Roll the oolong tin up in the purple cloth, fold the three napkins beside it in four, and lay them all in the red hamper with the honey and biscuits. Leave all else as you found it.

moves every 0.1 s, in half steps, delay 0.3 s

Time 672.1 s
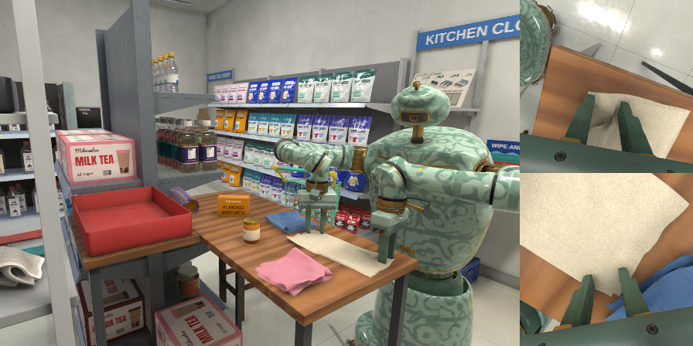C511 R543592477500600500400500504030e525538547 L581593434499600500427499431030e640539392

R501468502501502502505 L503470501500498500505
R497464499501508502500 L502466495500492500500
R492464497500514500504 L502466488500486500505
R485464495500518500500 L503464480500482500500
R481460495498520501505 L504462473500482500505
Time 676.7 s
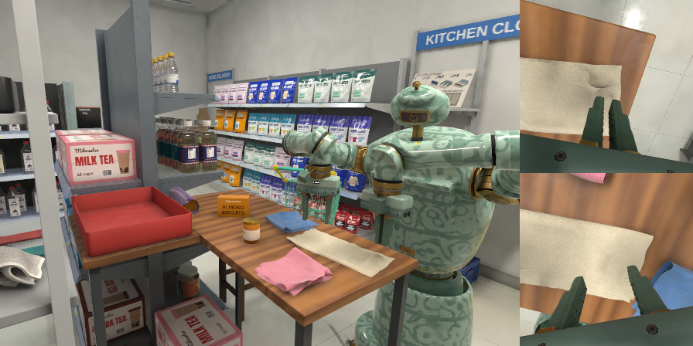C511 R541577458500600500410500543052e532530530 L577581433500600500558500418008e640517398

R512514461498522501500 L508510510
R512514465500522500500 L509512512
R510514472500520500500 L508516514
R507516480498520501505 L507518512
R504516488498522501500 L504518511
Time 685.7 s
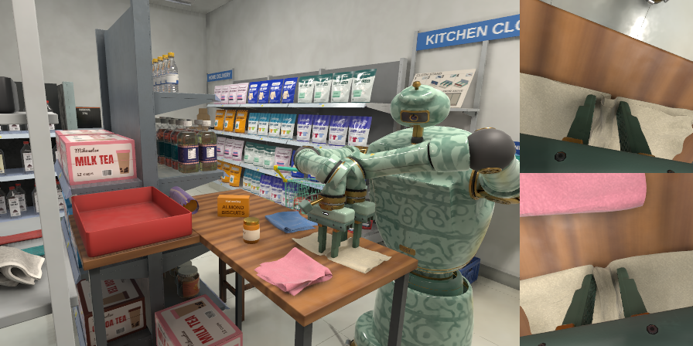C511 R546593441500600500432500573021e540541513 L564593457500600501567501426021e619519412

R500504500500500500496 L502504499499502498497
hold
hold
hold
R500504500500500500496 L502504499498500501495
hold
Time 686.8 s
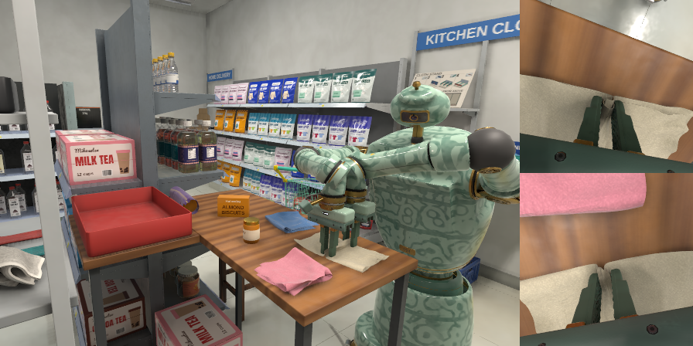C511 R546593441500600500432500573014e540541513 L564593457500600500567500425014e619519412

hold
R500504500500500500497 L500504500499500498495
hold
R500506500502500499503
hold
R498504501500500500495
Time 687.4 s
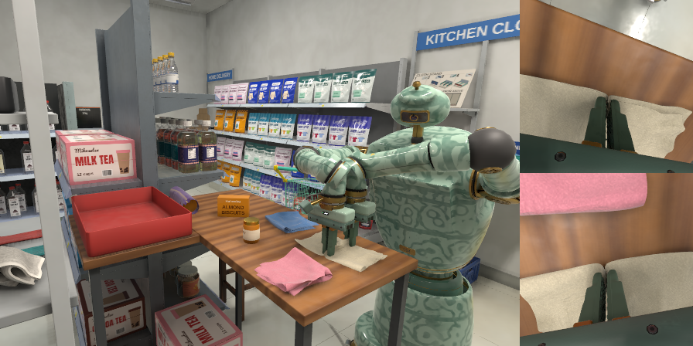C511 R546593441500600499431500573004e540541513 L564593457500600500567500425004e619519412

hold
hold
hold
hold
hold
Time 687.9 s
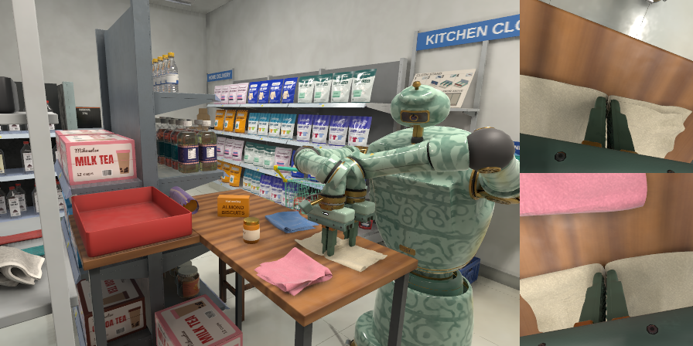C511 R546593441500600500431500573004e540541513 L564593457500600500567500425004e619519412

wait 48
R500498500 L502496499
R500488500 L502488499
R501478502 L500478500500500500495
R501470502 L501470502
R501466502 L501466502
R502462499 L501462502
R502452499 L500452500
R501442502 L503442501
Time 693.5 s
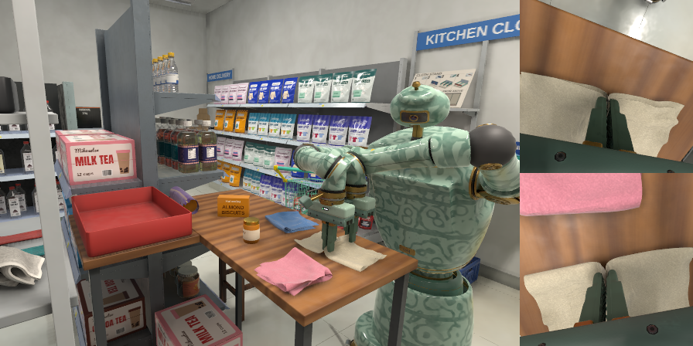C511 R546588441500600500431500573003e541537513 L564588457500600500567500425003e620516413

R501434502501502502500 L503434501
R500430500 L501430502
R500438500 L501438502
R501452502500502500500 L502452499500502500500
R500470504500512500500 L504472499500512500500
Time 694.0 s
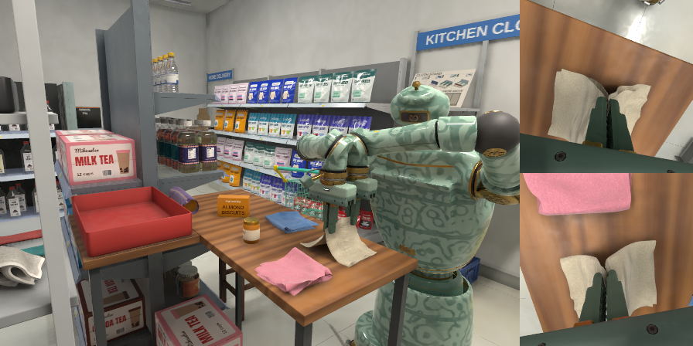C511 R546575441500600500432500573003e543530512 L564575457500600500567500425003e623510414

R500484506501524497500 L506484498499524503500
R499492509501532497500 L507492497497530503500
R500494515501534497500 L511494496499532503500
R501494519501532497500 L515494494499532503500
R502494521501532497500e483508517 L516494491499530503500
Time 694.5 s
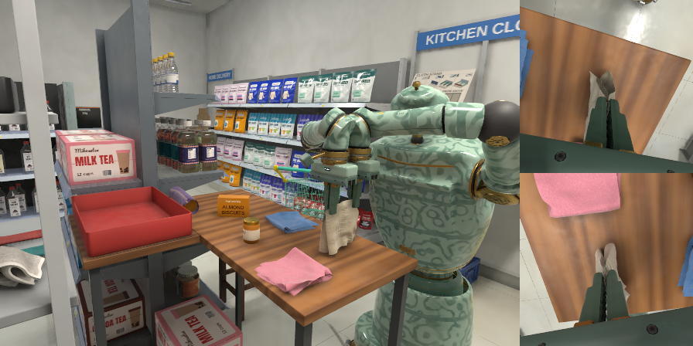C511 R546564442501600500441500581003e545523513 L565564456499600499557500418003e626506415

R502494521502532499500e484510515 L517496493499530503500
R502496521502532499500e485508517 L517496495497530503500
R506496521499532498500 L518496497496530501500
R511494522497530499500 L519496499496530501500
R512494525497528499500 L520496501499530503500
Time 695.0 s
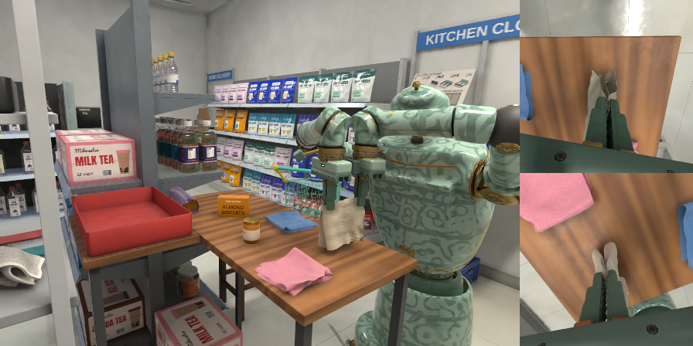C511 R546563446503600501468500595003e541524517 L569563454495600499531501405003e630508410

R517496526499528498500 L522496502499528503500
R519496527499528498500 L523496504496528501500
R520496529497530499500 L523496504496528501500
R523498530497530499500 L523496504497530503500
R523498530497528499500 L523498504499530503500
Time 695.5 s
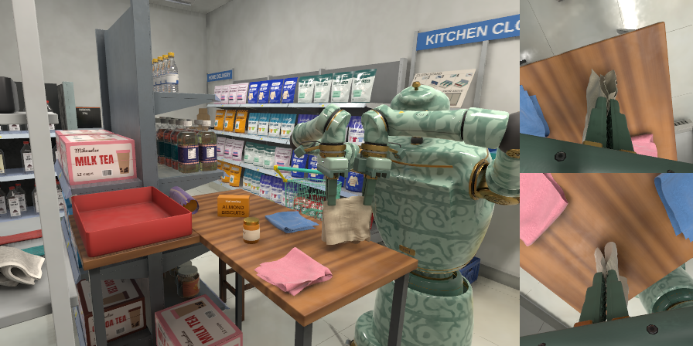C511 R549562452504600499493502600003e537526522 L573562454492600498507499400003e632510407

R524500529497528499500 L523500504498528501500
R524500529497530499500 L521500505498528501500
R525500531499530498500 L521500505499530503500
R527502530499528498500 L521502505499530503500
R528502532498528501500 L521502505499528503500
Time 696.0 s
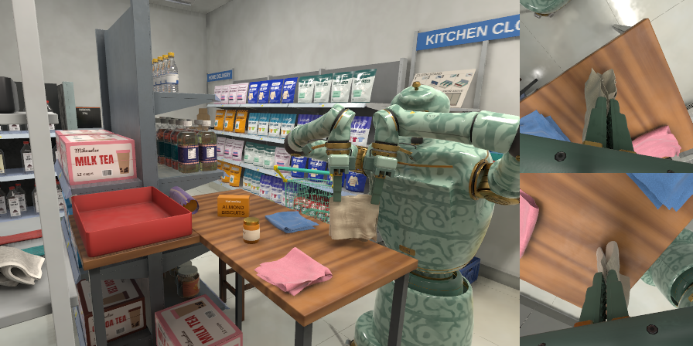C511 R555561460504600494522505597003e532530529 L579562455489599499477496403003e636513402

R530504531498528501500 L522502506499528503500e506520487
R529502529497528499500 L520504507498530501500
R529504529497528499500 L520504507498528501500
R530506527498528501500 L518504508498526501500
R530506527501526502500 L518506508498524501500
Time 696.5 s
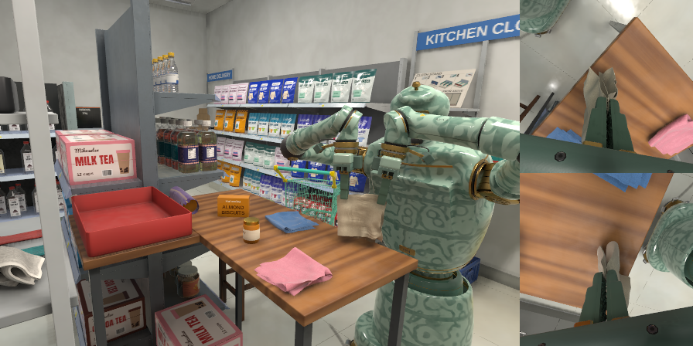C511 R562562467503600491545506589003e530534532 L584562456485599501455494411003e638517399

R530508527501522502500 L518510508498524501500
R530510527498522501500 L518512508498524501500
R530512527498522501500 L519512510498522501500
R532516526501524502500e502508493 L519512510498522501500
R531516524501524502500e502504493 L516514509496524501500
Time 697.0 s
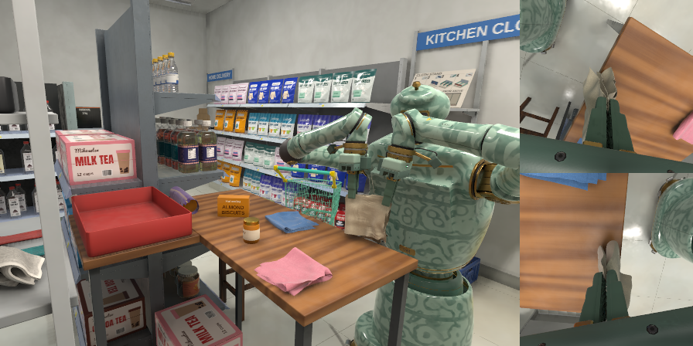C511 R571564475499599489567509574003e529538532 L589564458484599504433492427003e638522397

R529514523501520502500 L516516507498522501500
R517508517500512500500 L510510504498514501500
hold
hold
hold
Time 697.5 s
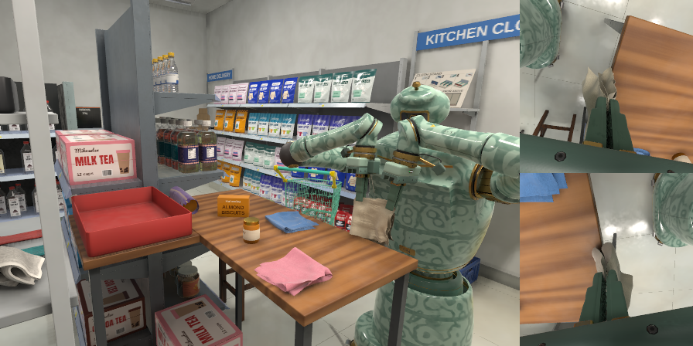C511 R578568480496599488580511559003e530541530 L593568461484598506419490442003e638526395

hold
hold
hold
hold
hold
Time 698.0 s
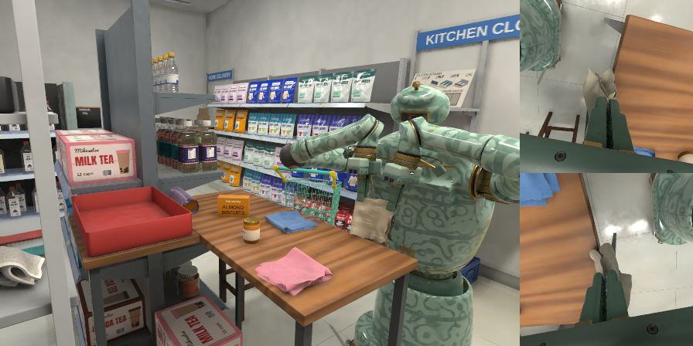C511 R579568480496599488581510558003e530541530 L593568461483598506419490443003e638526395

hold
hold
hold
hold
hold
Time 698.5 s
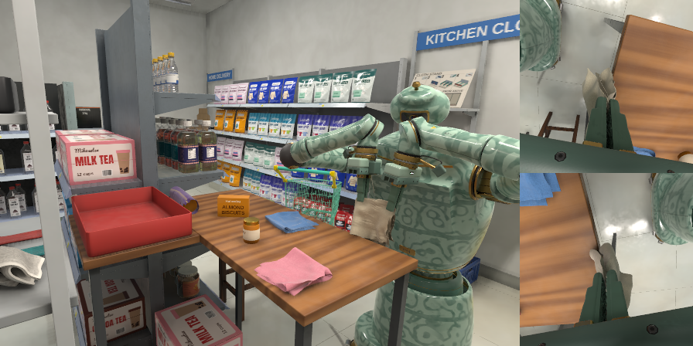C511 R579568480496599488581510558003e530541530 L593568461483598506419490443003e638526395

hold
hold
hold
hold
hold
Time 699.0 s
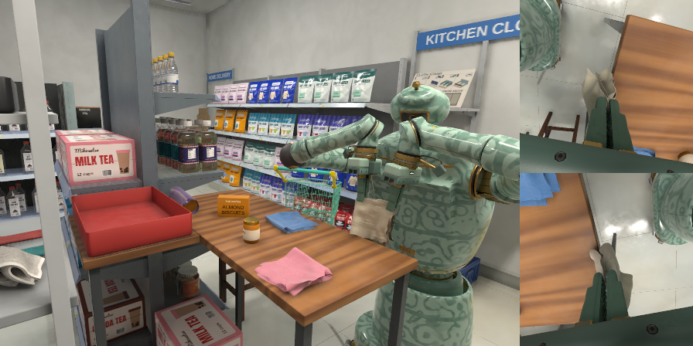C511 R579568480496599488581510558003e530541530 L593568461483598506419490443003e638526395

Le490522497
Le480538499
L502500499e477544501
R504502505 L505502502e479540502
R514510514 L514510509e484526504
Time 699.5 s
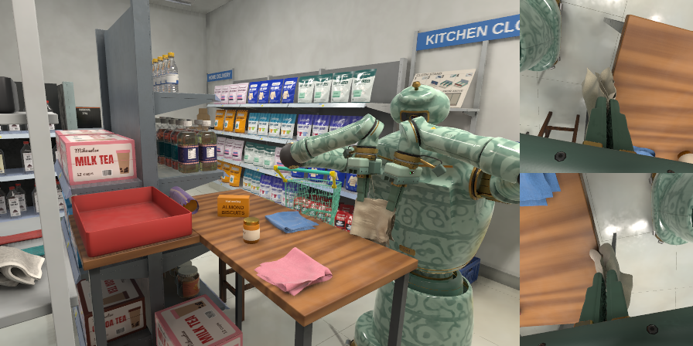C511 R579568480496599488581511558003e530541530 L593568461483598506419489443003e637528395

R520518518 L520516513
R514522514 L514522509
R505526507 L507526502
R501528504 L502528499
R496526500 L496526495
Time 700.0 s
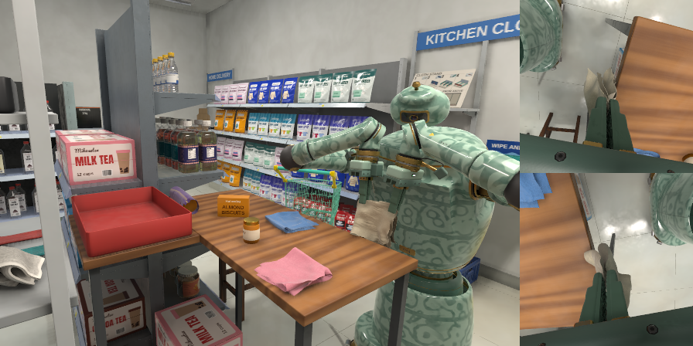C511 R581570482496599488581511558003e530542529 L596571463483598505419489443003e633536396

R481522490504500499500 L483520485500498496500
R465518477505500496500 L468516474504498494500
R453514467506500493500 L453516463504500494500e503538497
R444514462506500493500 L444514458504500494500e498538501
R447514463506500493500 L447514459503498492500e494530502
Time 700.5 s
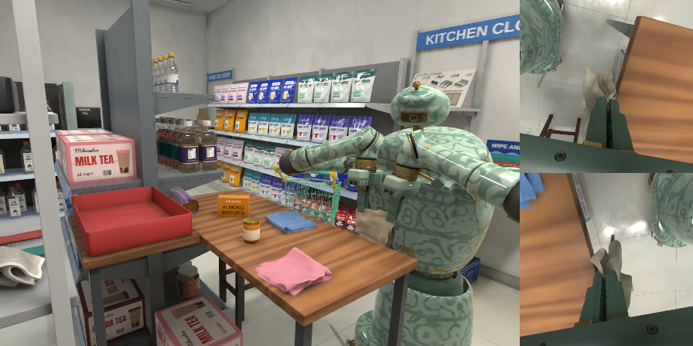C511 R578577480498599489581508558003e529548531 L592578460486599507419493442003e633544395

R450514466506500493500 L453514463505498491500
R453514467507500491500 L454514465505500491500
R453514469507498491500 L454514466505500491500
R457514472507498491500 L457514468504498490500
R459514473507500491500 L462514470506498489500
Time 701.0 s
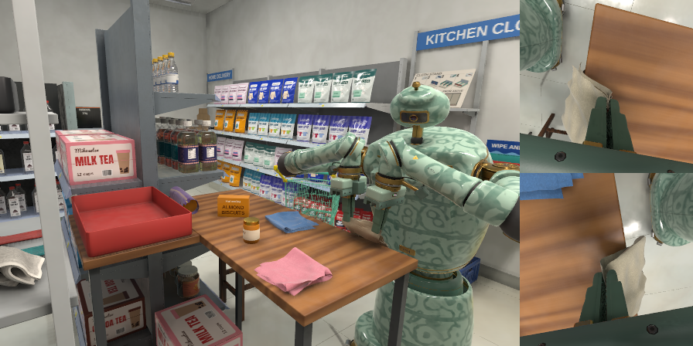C511 R565581471505600495582499558003e528549533 L580581451493599512418501442003e632551395

R464514474509500490500 L465514471508498488500
R467514477509500490500 L468514474508500488500
R468512478510500487500 L469512476508500488500
R471512481510500487500 L472510479509498486500
R472512483510500487500 L474510478509498486500
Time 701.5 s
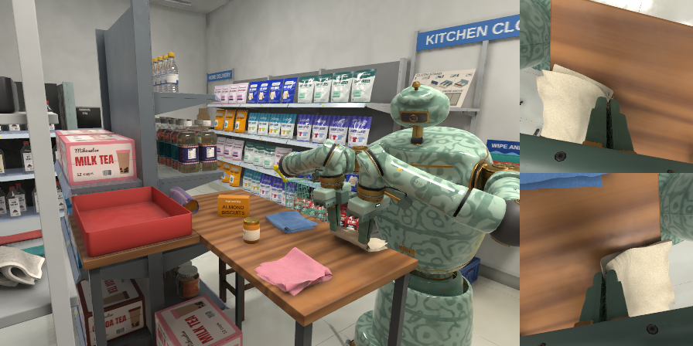C511 R554585463516599503581485557003e529549529 L568586443504598520419515443003e627554399

R474510484510500487500 L477510481508500488500
R477508485509498486500 L478508483507498486500
R480506487511498485500 L481506484509498486500
R481506490512500487500 L483504485511500485500e472500526
R483506490512500487500 L484504487509500486500e471502529
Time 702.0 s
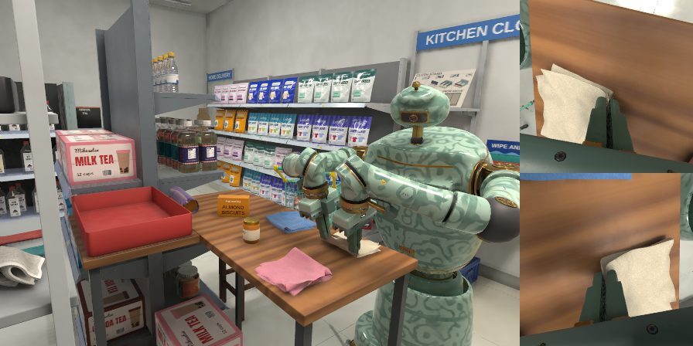C511 R547588458529595512578469555003e533547523 L561589438517594529422530445003e620553403

R486504491512498487500 L487506488507498486500e472500528
R487502494510500487500 L489506489507498486500e478498526
R492500497504500494500
hold
hold
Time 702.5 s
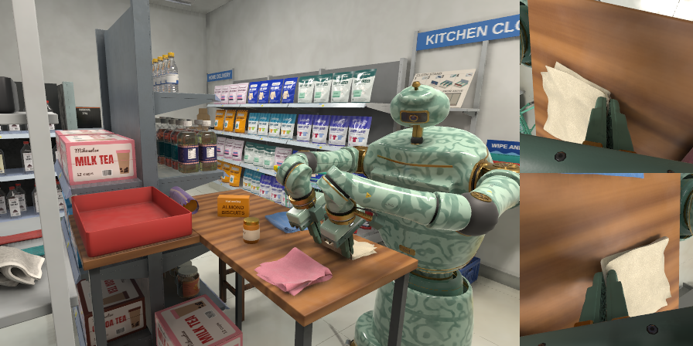C511 R543590455541589521573455552003e538545515 L557590435528589537427544448003e614553409

R501498502
R501498502500500500510 L502500499500498500510
R499500503500500500504 L502500499500498500504
R501500502 L500498500
hold
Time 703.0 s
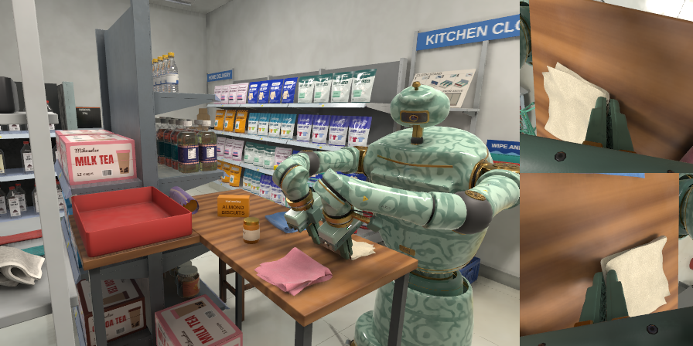C511 R543590455542588521572453551003e540544512 L557590435529588538428546449004e612553411

R502498499500498500506 L501498502498500501505
hold
R503498501500500500500
R501500502
hold
